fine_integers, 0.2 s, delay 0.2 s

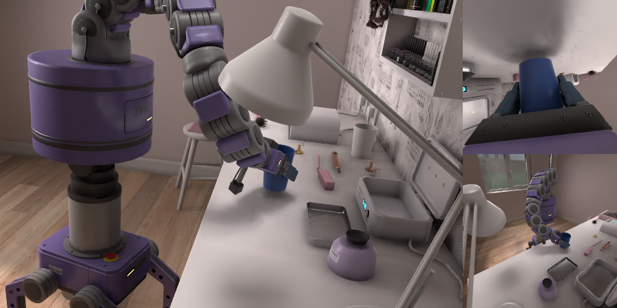R 587 -50 60, 23 82 -52, -96 27 0, 70. Base. Camera 817 -1060 463, -31 89 -34, 93 36 9
58737,-5018,6021,-13420,17694,7500,7019,0,0,0

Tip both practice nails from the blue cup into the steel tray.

58880,-5054,9715,-13427,17656,7530,6024,2,15,0
